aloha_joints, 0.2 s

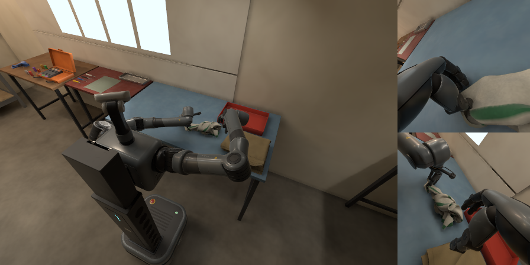R joints 51 115 -48 121 133 -40 -30, 516 -323 193, 13 12 -98, 72 67 18, 72, tips 17 3 123, 28 91 124, 6 91 124, -17 91 121. L joints 57 14 -59 83 24 -112 111, 600 -5 19, -3 -4 -100, -64 -76 5, 28, tips 17 -22 124, 25 -66 125, 6 -67 125, -14 -67 121. Torso joints 556. Base. Camera -324 -508 965, 66 28 -70, 40 -92 1
[1.001, 0.241, -1.021, 1.442, 0.427, -1.958, 1.941, 0.29, 0.017, -0.022, 0.124, 0.025, -0.066, 0.125, 0.006, -0.067, 0.125, -0.014, -0.067, 0.121, 0.899, 2.001, -0.842, 2.108, 2.325, -0.695, -0.521, 0.75, 0.017, 0.003, 0.123, 0.028, 0.091, 0.124, 0.006, 0.091, 0.124, -0.017, 0.091, 0.121, 0.556, 0.000, 0.000, 0.000]

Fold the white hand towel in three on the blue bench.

[0.998, 0.236, -1.030, 1.435, 0.422, -1.957, 1.946, 0.20, 0.016, -0.026, 0.124, 0.025, -0.061, 0.125, 0.006, -0.062, 0.125, -0.014, -0.062, 0.121, 0.898, 1.997, -0.842, 2.105, 2.321, -0.697, -0.518, 0.75, 0.017, 0.002, 0.123, 0.028, 0.091, 0.124, 0.006, 0.092, 0.124, -0.017, 0.091, 0.121, 0.556, 0.000, 0.000, 0.000]
